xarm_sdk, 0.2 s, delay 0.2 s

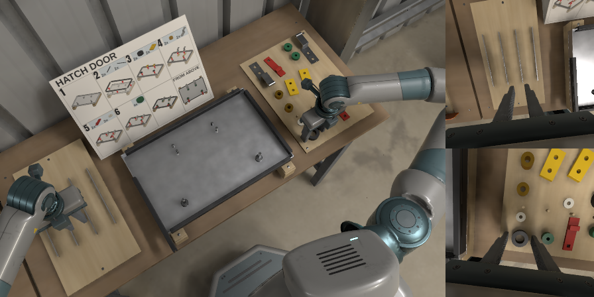R 421 -364 16, 0 0 -100, -1 -100 0, 58. L 518 369 137, 0 0 -100, 0 -100 0, 26. Base. Camera 138 155 1169, 31 -20 -93, -53 -85 0
right.set_servo_cartesian([420.7, -363.8, 15.6, 180.0, -0.2, -0.4])
right.set_gripper_position(386)
left.set_servo_cartesian([518.4, 369.5, 136.7, 179.9, -0.2, 0.1])
left.set_gripper_position(171)
base.move(0.0, 0.0, 0.0)

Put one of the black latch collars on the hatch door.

right.set_servo_cartesian([420.7, -364.2, 13.7, 180.0, -0.3, -0.1])
right.set_gripper_position(120)
left.set_servo_cartesian([518.4, 369.5, 136.6, 179.9, -0.1, 0.1])
base.move(0.0, -0.1, 0.0)
